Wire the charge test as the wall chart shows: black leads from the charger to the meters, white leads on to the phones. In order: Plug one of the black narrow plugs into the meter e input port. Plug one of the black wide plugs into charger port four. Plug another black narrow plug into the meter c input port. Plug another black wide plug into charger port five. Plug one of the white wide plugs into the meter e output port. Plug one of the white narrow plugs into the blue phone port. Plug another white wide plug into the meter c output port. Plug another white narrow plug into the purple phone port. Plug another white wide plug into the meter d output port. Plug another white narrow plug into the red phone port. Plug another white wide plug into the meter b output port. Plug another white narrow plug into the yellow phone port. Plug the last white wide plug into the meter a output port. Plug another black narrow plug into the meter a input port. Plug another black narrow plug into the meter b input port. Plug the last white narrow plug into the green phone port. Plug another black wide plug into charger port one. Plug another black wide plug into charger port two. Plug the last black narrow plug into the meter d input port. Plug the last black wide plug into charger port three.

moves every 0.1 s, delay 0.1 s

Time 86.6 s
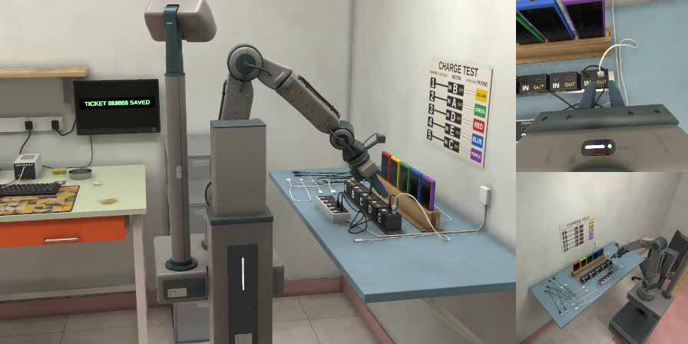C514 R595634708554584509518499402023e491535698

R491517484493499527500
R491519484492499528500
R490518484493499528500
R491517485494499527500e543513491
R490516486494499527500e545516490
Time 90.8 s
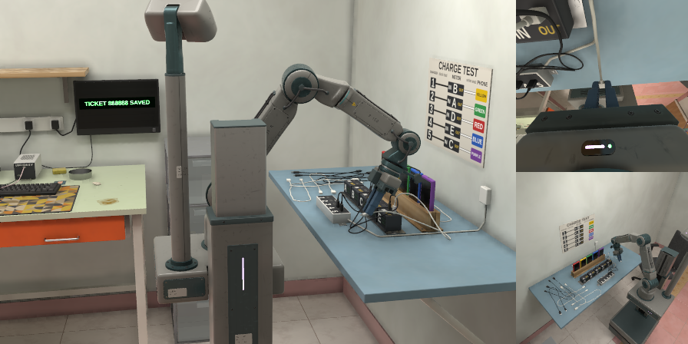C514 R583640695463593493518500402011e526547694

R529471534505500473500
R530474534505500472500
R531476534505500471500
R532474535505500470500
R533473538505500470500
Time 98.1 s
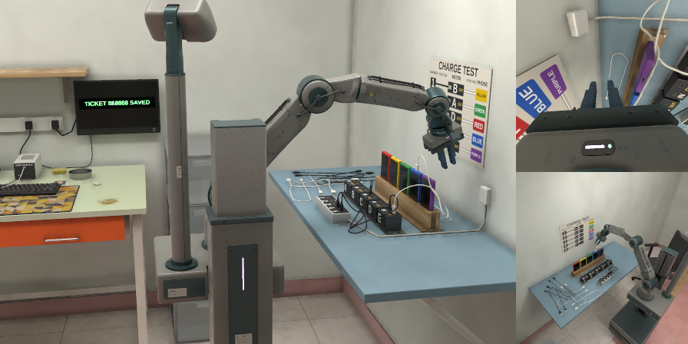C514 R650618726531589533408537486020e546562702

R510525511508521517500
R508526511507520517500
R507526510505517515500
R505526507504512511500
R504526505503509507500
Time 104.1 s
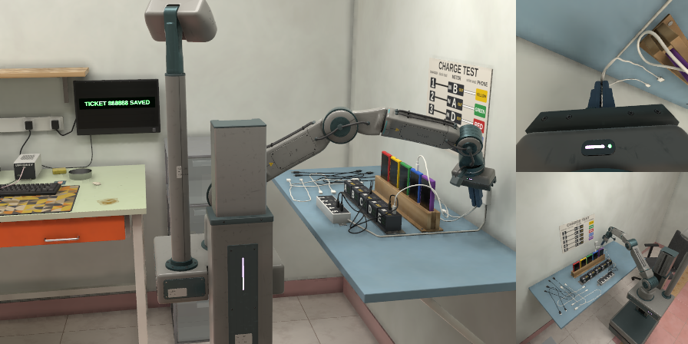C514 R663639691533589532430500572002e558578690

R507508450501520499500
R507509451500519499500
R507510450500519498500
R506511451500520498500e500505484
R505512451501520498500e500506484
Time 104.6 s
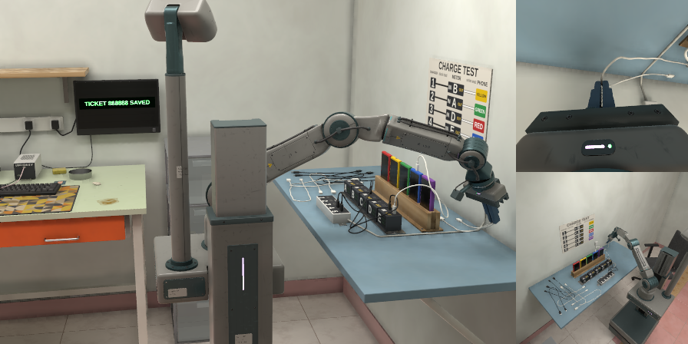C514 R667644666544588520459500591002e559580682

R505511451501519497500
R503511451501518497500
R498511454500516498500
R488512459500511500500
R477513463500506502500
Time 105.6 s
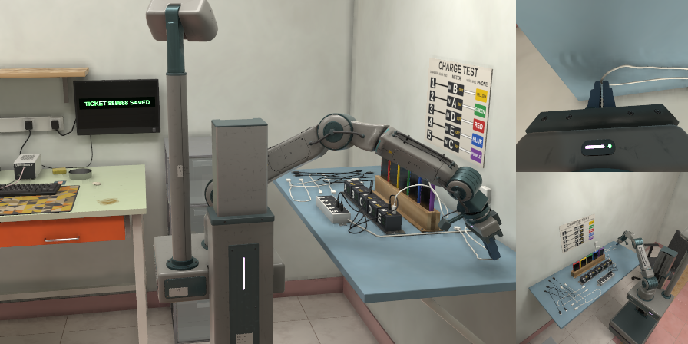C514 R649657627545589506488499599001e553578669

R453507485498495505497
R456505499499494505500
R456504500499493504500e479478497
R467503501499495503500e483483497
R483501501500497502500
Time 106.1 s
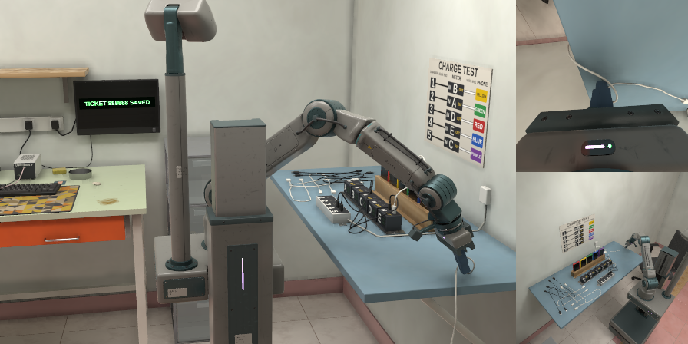C514 R628659622538592507480501598000e543567666

R497500500
hold
R499500499
R499500499
hold
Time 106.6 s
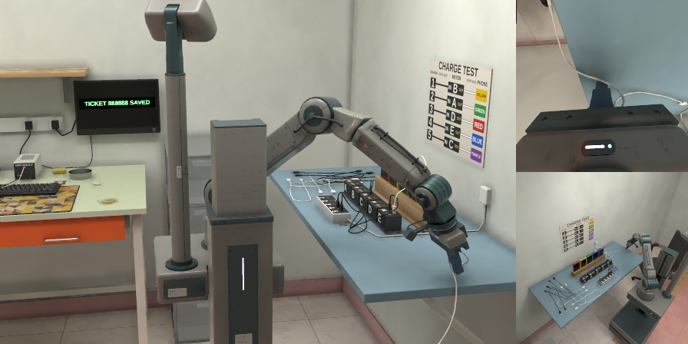C514 R627660622538592508479500598000e542567665

hold
hold
hold
hold
hold
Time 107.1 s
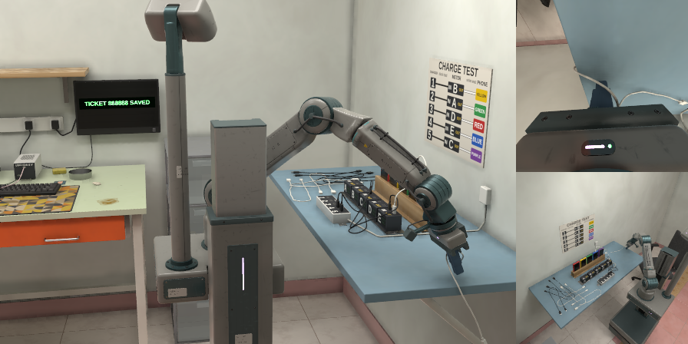C514 R627660622537592508479500598000e543567665

hold
hold
hold
hold
hold
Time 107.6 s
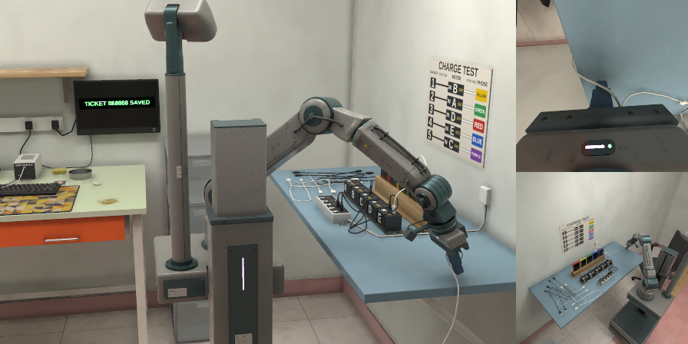C514 R627660622537592508479500598000e543567665

hold
hold
hold
hold
hold
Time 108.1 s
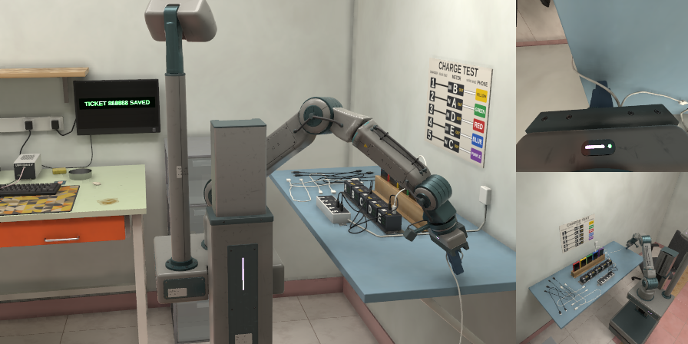C514 R627660622537592508479500598000e542567665

hold
hold
hold
hold
hold
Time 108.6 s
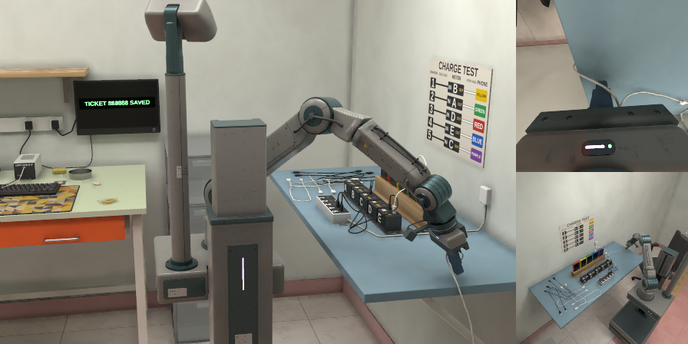C514 R627660622537592508479500598000e542567665

hold
hold
hold
hold
hold
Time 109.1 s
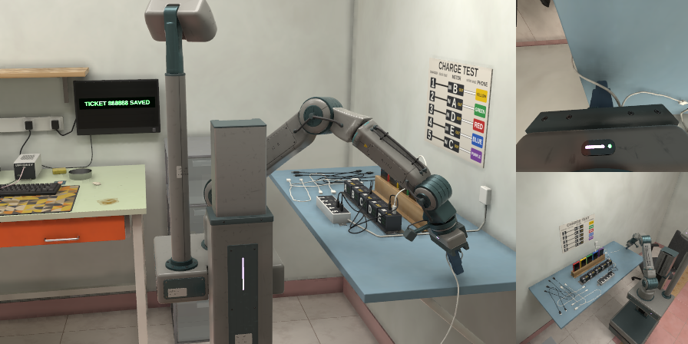C514 R627660622537592508479500598000e542567665

hold
hold
hold
hold
hold
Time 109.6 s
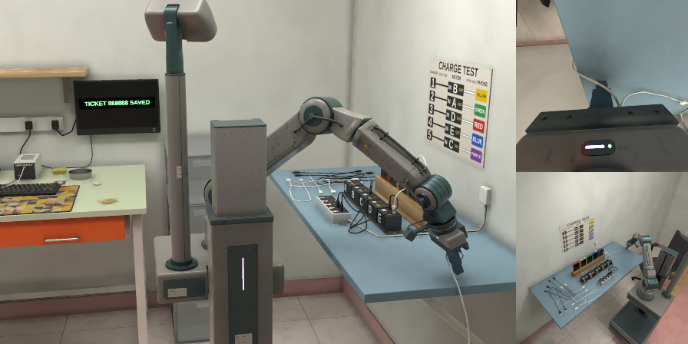C514 R627660622537592508479500598000e542567665

hold
hold
hold
hold
hold
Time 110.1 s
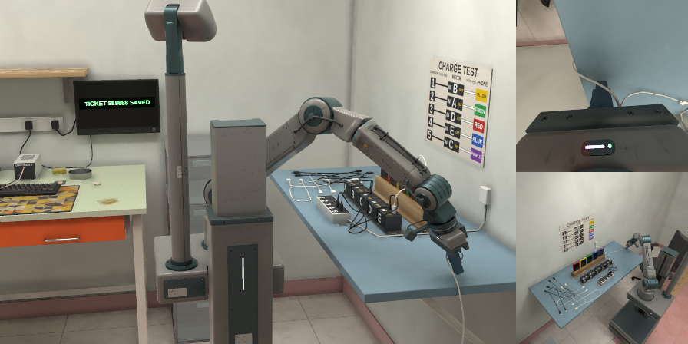C514 R627660622537592508479500598000e542567665

hold
hold
hold
hold
hold
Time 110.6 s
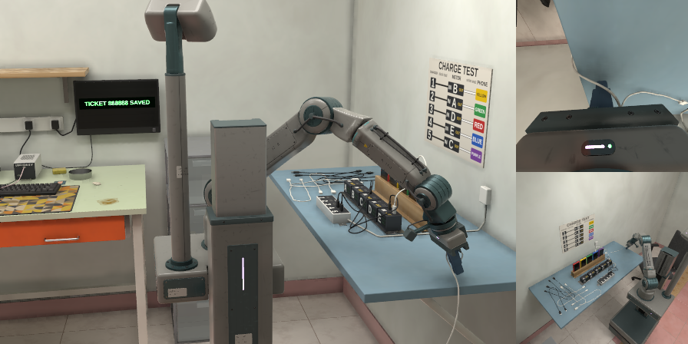C514 R627660622537592508479500598000e542567665

hold
hold
hold
hold
hold
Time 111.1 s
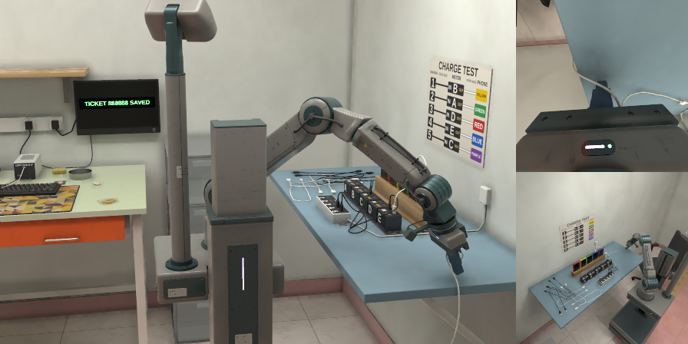C514 R627660622537592508479500598000e542567665

hold
hold
R497502500500501501500
R494504501499503502500
R488506503498503503500
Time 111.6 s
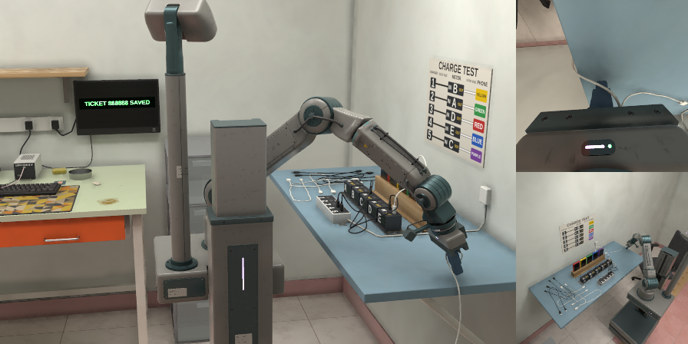C514 R625661622536593507481500598000e543567666

R484507506497501505500
R477506510497495508500
R474504516497490510500
R472502519497486509500
R472501520498484508500
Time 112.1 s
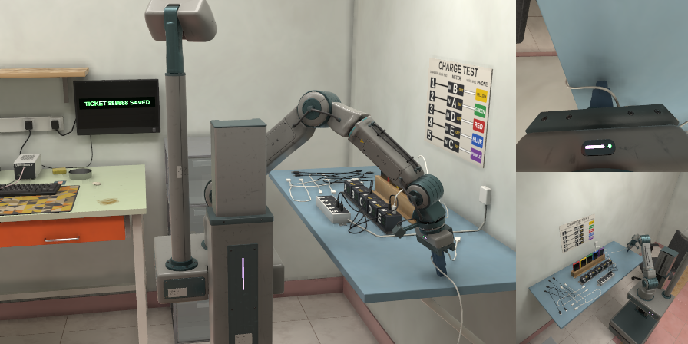C514 R615663628524597505470502595000e541562672

R470501521499484506500
R469500522499484504500
R467499523499484502500
R469499523500484501500
R476495521501485500500
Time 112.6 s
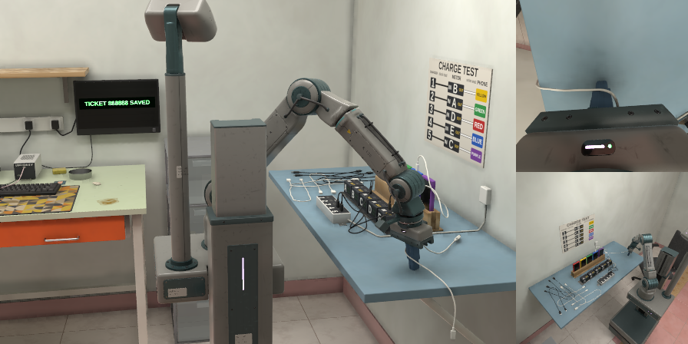C514 R599663638516598509445502583000e533554676

R486490519502485499500
R501480517504485496500e485491497
R515471516507485494500e488495492
R526467515509485492500
R529469514510486491500
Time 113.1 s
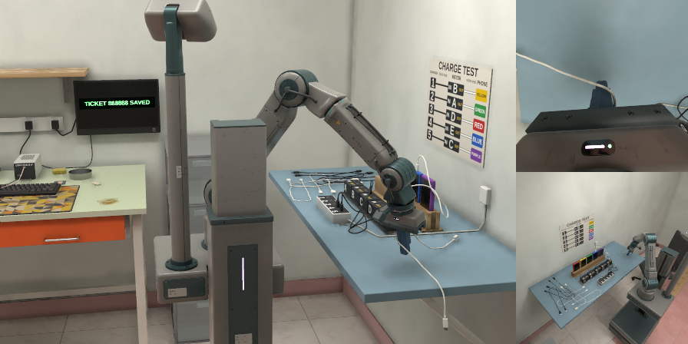C514 R601653647520596521425501566000e526550674

R526476512510490492500
R519483508508493494500
R510492505
hold
R500499500500500499500
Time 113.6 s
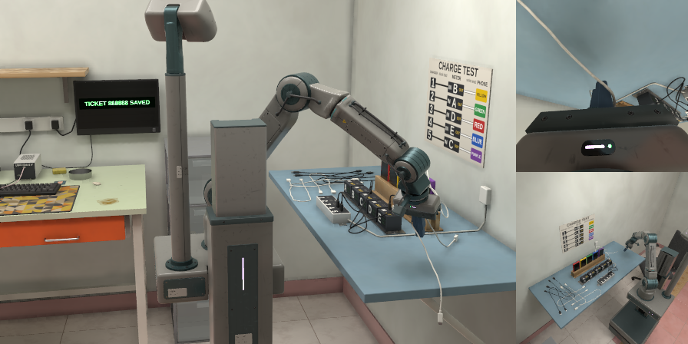C514 R609645651524591533418501558000e527552671

hold
R500500500
hold
hold
R497502502500500501500
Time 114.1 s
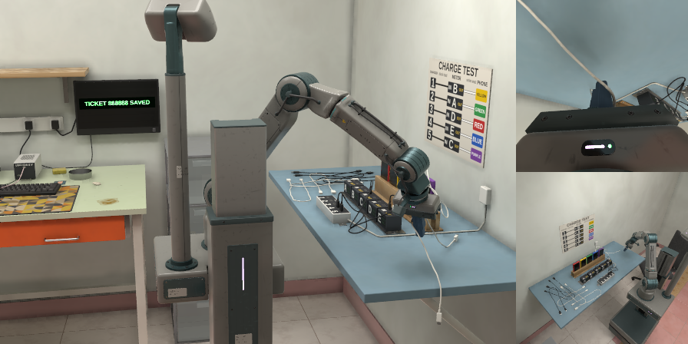C514 R609645651525591533418501557000e527552671

R492506505499500501500
R484512510498500502500
R476517515497500502500
R472521518496500503500
R473521517495500503500
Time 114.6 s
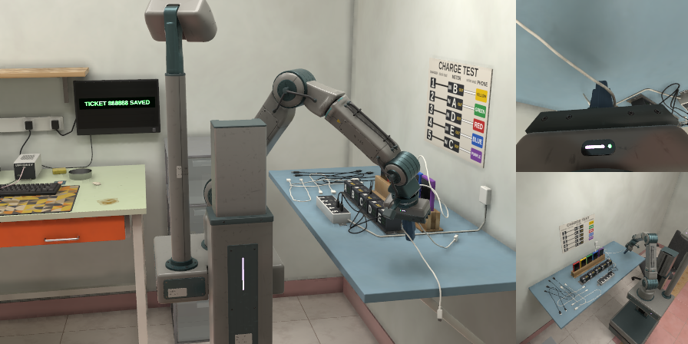C514 R599653657522593529418501557000e524549675

R477522515494500504500
R482522512494500505500
R488519509494500504500
R493513505496500503540
R496507502497500502540
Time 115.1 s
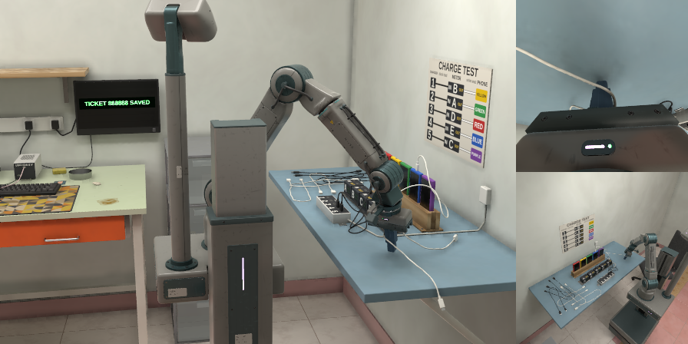C514 R593661662517596521418502557000e524548680

R498503501499500501540
R500501501500500500514
hold
hold
R500499500500500500482
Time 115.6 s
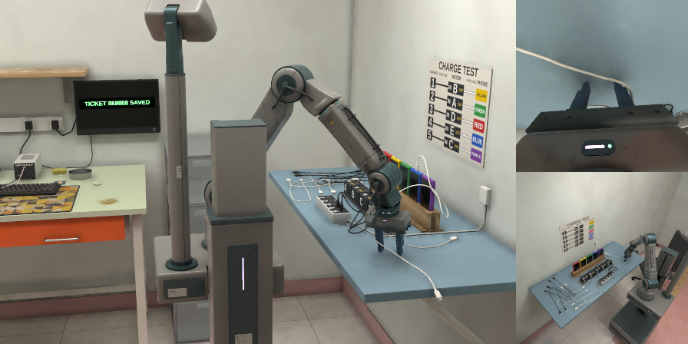C514 R592662662516597520418501557045e524548680

R502499498
R506499495
R512499491
R518499487e511509491
R522497485e512510489
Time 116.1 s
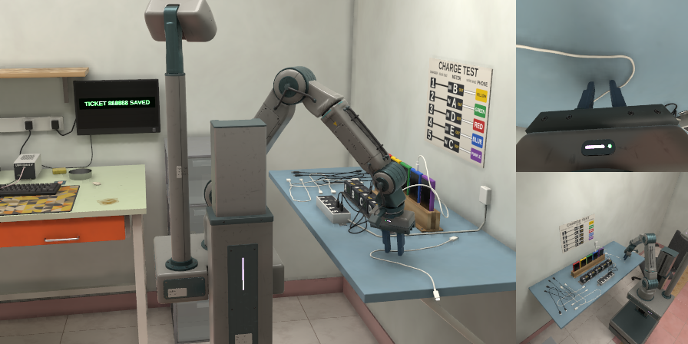C514 R596662659516597520418501557027e527550678

R523495485501500499500
R523488488503500497500
R521483491506500496500
R517480495507500495500
R512484498506500496500
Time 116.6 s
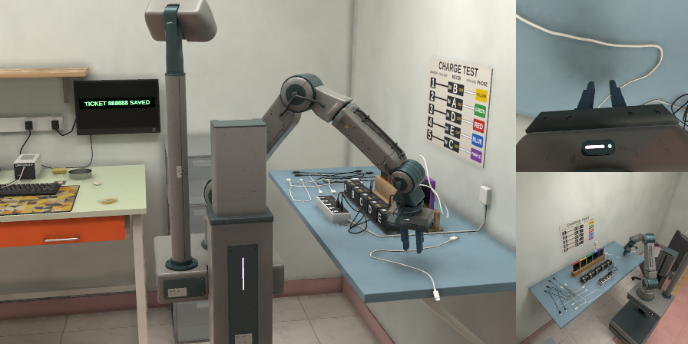C514 R607655653520594527418501558027e530553673

R507490500504500497500
hold
R500500500
hold
hold
hold
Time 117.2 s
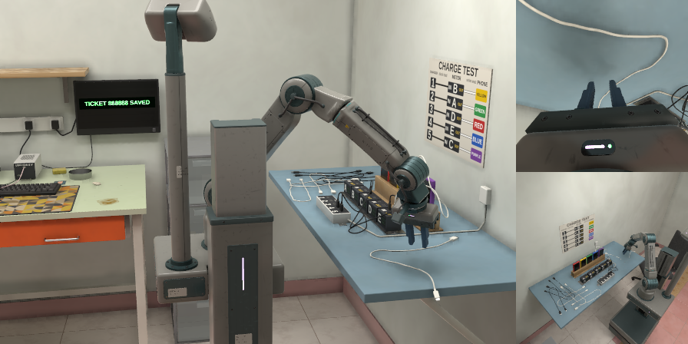C514 R609653653522593530418501558027e530553672

R506501507503501498500
R514502515506502494500
R526503528512503490500
R535503538516504486500
R541504543519505484500
R541504543520506483500e508518475
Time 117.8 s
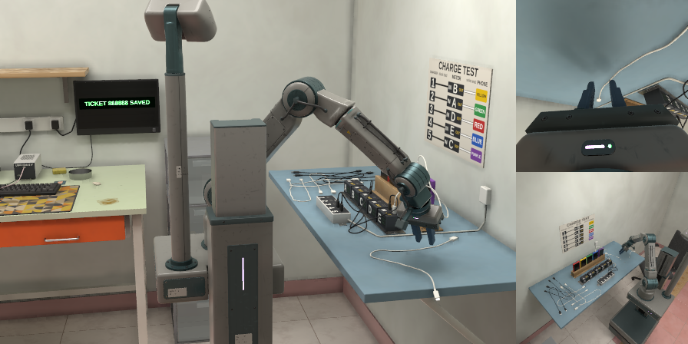C514 R620655666537582544421502561027e533557667

R541503543520505483500e510523471
R539502541519505484500
R532501533516504487500
R521500522511503491500
R510499510506501495500
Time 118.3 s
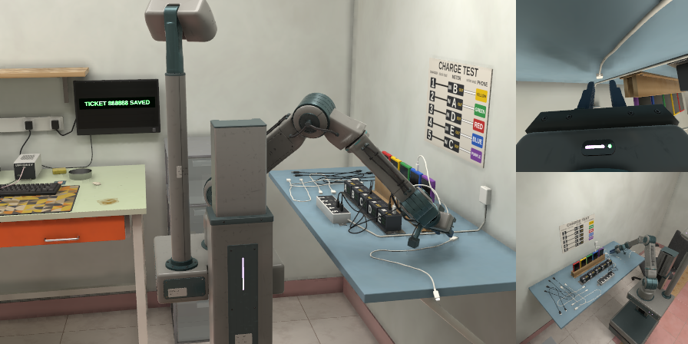C514 R638656685558554561427501568027e538568656

R504500504
hold
hold
hold
R503501502500503500500
R507503505500505500500
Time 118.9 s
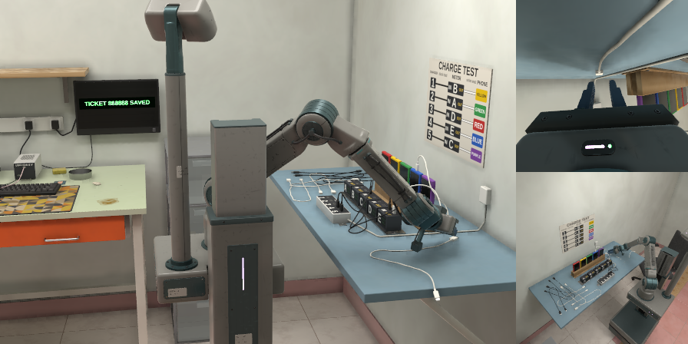C514 R640656686559550563427501568027e539570655

R510507508500507500500
R511511508500507500500
R509513507
R506511505
R503509502
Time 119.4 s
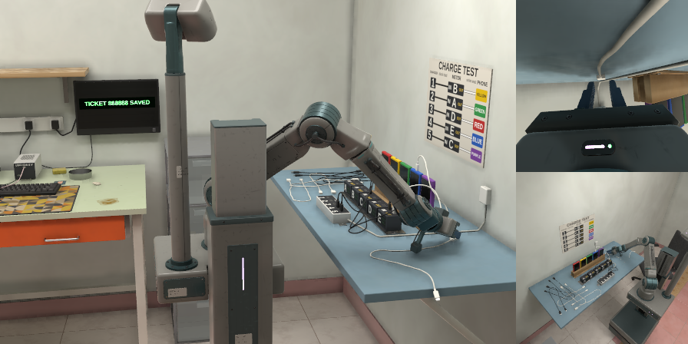C514 R644661690565550557434501575027e542573655

R501505500
R500503500
hold
hold
R500502500500500501473
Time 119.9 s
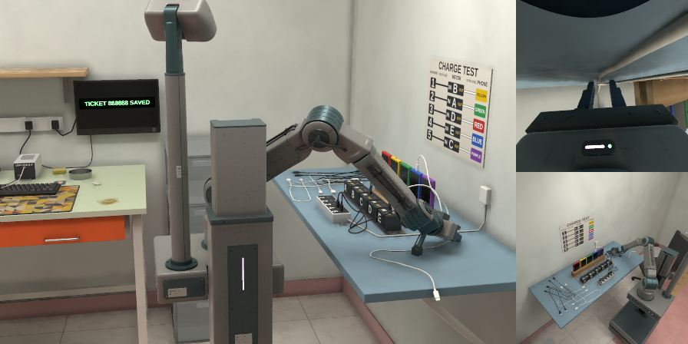C514 R645662690565550557434501575027e542574655

hold
R499502501
hold
R499499501
R499493501
R498484501499500500500
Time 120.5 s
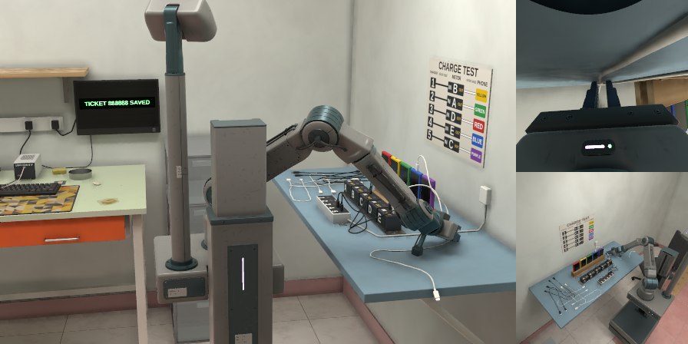C514 R645662690565550557434501575015e542573655

R495476499497499498500
R488474496493496496500e482479505
R479477492487493493500
R471480492482490491500
R466482494479488490500
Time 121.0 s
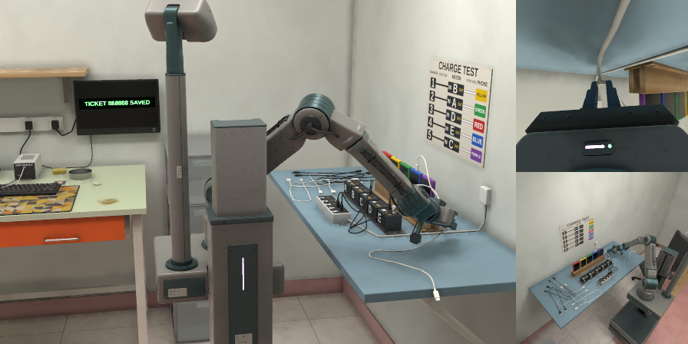C514 R639651688565553554430515569015e532562658

R465481498477487489500
R465479501476486489500
R467477505477485490500
R469477507478485491500
R470477507478485492500
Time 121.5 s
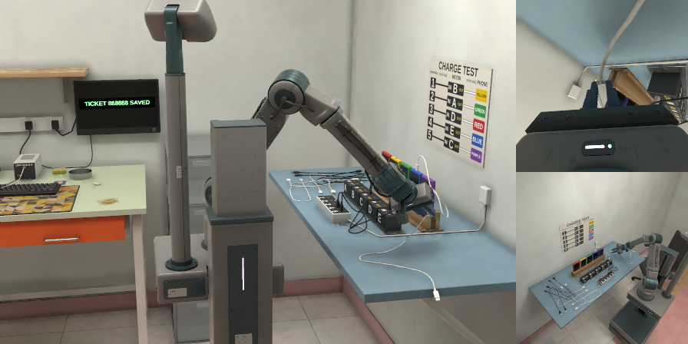C514 R622641688563561547423551538015e516547668

R469476507478485492500
R471476511477484492500
R474479516477483492500
R478483524477482492500
R482486531478482493500
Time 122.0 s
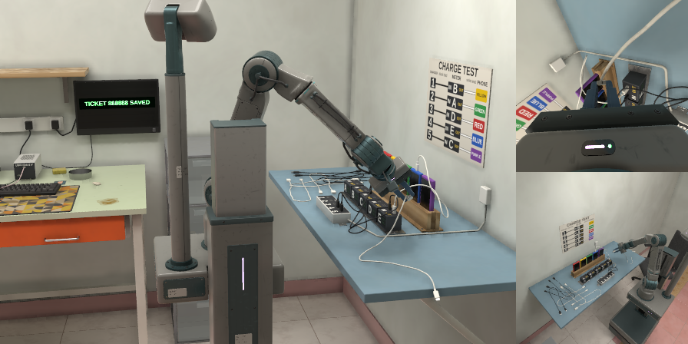C514 R608629693561569538427568493015e500537685

R485488535478482494500
R488489535479483495500
R488490535480482495500
R487490536479481495500
R487492537478481496500
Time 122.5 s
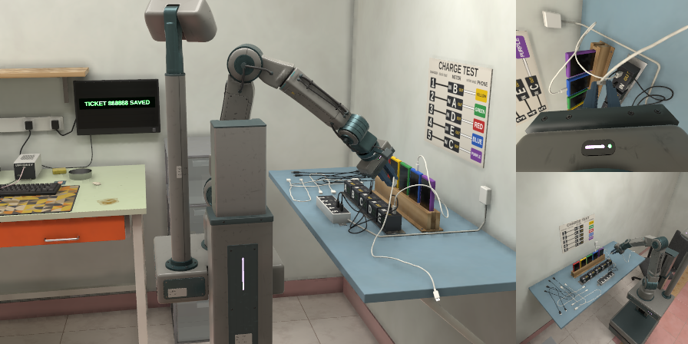C514 R600623712558576529446562443014e490535697

R488495537479480496500
R490502536480480497500
R491509535480480497500
R492514535480481498500
R492516535480480499500
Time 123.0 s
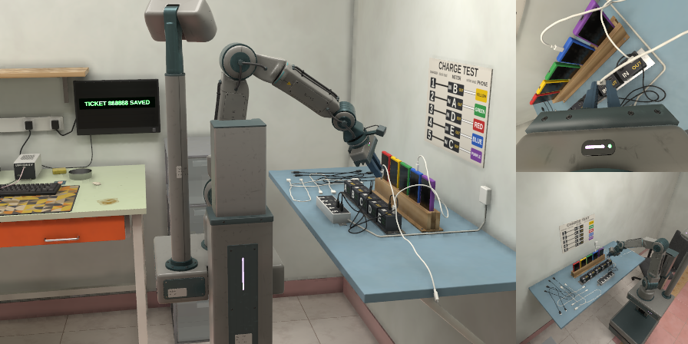C514 R595624729555581521472541413014e488534701

R493516536480479499500
R493517537480478499500
R495517535481479499500
R497517534483480499500e531506501
R502520525487485500500
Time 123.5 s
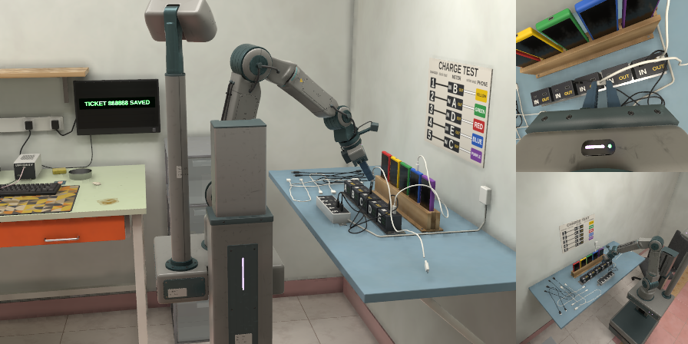C514 R592632747550586511506509401014e500536701

R509522514493492500500
R511520507
R509515502499499500500
R506509501
hold
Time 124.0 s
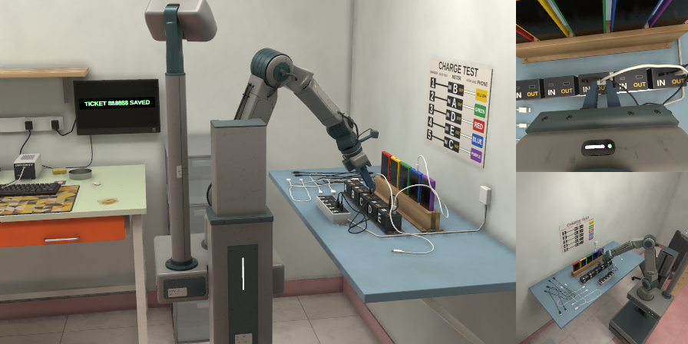C514 R595642753548587508517500401014e512540702

hold
hold
hold
R502502500
R503504501500500499500
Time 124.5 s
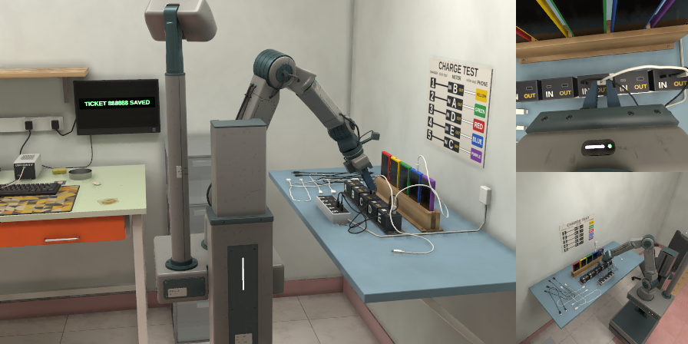C514 R596642753549587508517500401014e512540702

R503506501
R501507500
R500507500
R499508500
R500509500
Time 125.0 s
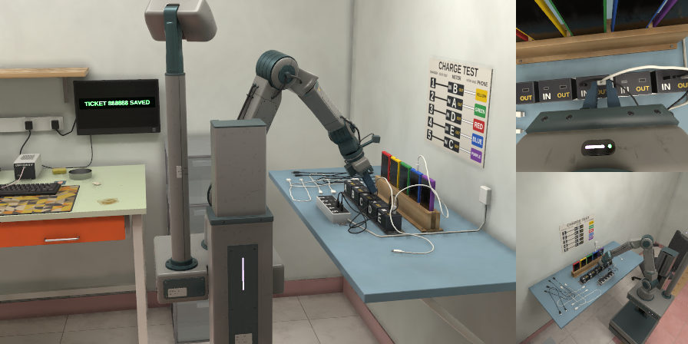C514 R596645753549587508517500402014e515541704

R500510499
R500512500
R500514499
R500514499
R500510499
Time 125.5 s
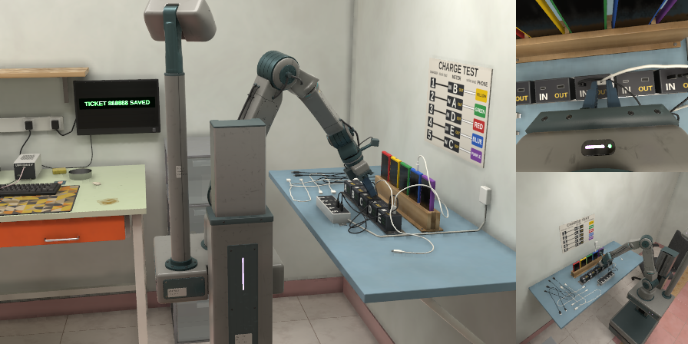C514 R596648753551586509517500402015e515541705

R500506499500500502500
R500502499
R500500499
R500498499
hold
